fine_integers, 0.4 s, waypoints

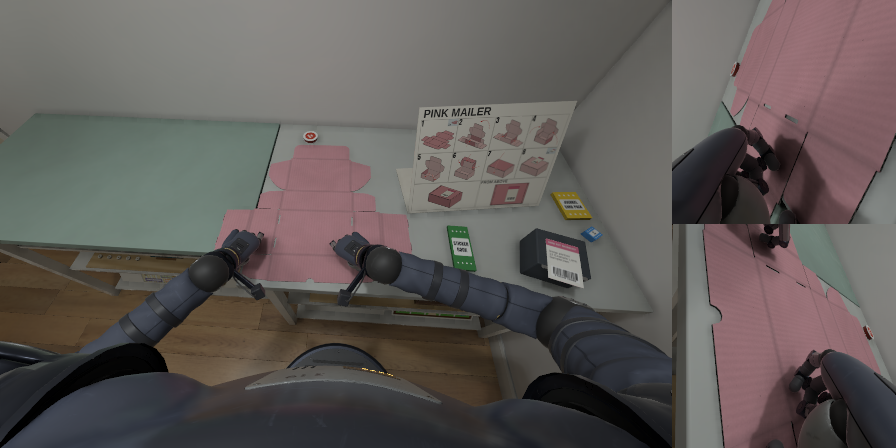R 410 -16 801, 16 -13 -98, 67 75 1, 33, tips 16 13 108, 16 79 108, 6 44 74, -10 41 65, -21 39 59. L 413 273 798, 19 31 -93, -92 39 -6, 26, tips 14 -19 106, 17 -75 106, 6 -44 66, -10 -42 59, -22 -41 53. Base. Head 4 58. Camera 118 5 1457, 53 3 -85, 6 -100 0
40973,-1623,80093,10478,27456,-1001,3328,1605,1308,10761,1574,7910,10770,591,4361,7442,-958,4055,6544,-2117,3881,5888,41328,27309,79847,-15492,23240,2204,2580,1351,-1858,10639,1652,-7457,10605,618,-4419,6595,-1011,-4168,5877,-2176,-4050,5314,0,0,0,628,10114

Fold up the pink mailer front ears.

40968,-2123,82068,10480,27451,-1026,3418,1677,1073,10593,1577,7938,10774,593,4364,7456,-970,4095,6524,-2099,3883,5947,41406,28079,80519,-16360,22960,2117,2768,1586,-1735,10659,1614,-7666,10696,618,-4369,7111,-1008,-4027,6296,-2059,-3931,5670,-1,0,7,604,10092
